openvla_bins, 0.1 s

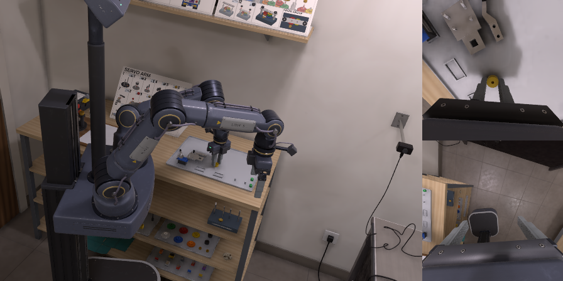R 148 138 1298, -13 84 52, 1 53 -85, 110. L 26 109 1952, -13 84 52, 78 -24 58, 25. Base. Camera 1136, 13 -84 -52

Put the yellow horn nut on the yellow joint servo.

128 128 128 128 128 128 255 128 126 127 128 128 128 31 128 128 128
